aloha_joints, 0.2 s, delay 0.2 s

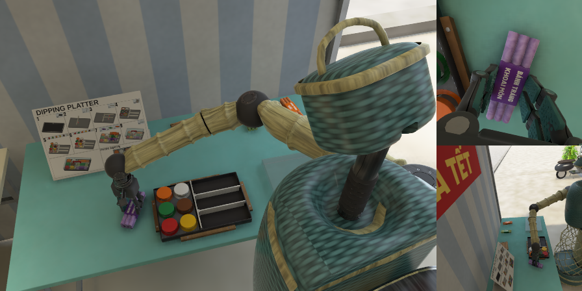R joints 83 -13 70 68 90 70 -63, 657 375 845, 0 0 -100, 56 83 0, 45. Torso joints 769. Base. Camera -215 349 2039, 63 -24 -74, -38 -92 -3
[1.442, -0.233, 1.216, 1.188, 1.572, 1.223, -1.099, 0.41, 0.769, 0.000, 0.000, 0.000]

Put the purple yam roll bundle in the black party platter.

[1.552, -0.143, 1.270, 1.376, 1.615, 1.273, -0.922, 0.34, 0.769, 0.000, 0.000, 0.000]
